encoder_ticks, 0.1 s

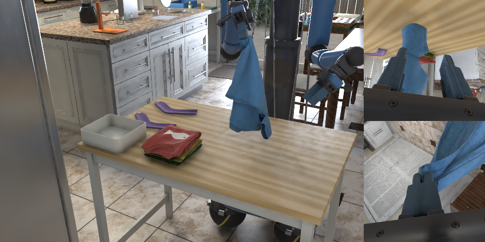R joints -28 7 143 1 -93 -67, 487 -1 1208, 74 40 -53, -62 12 -78, 3. L joints 35 -12 120 46 -102 -82, 398 243 970, 41 -58 -71, 85 52 7, 49. Torso joints 761. Base. Camera 1814 457 1505, -80 -44 -41, -47 88 -3
1735,2130,3677,2057,994,1285,3,2441,1914,3417,2575,883,1120,49,761,0,0,2048

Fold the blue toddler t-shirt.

1735,2129,3678,2056,995,1285,0,2441,1913,3417,2575,883,1120,49,761,0,0,2048
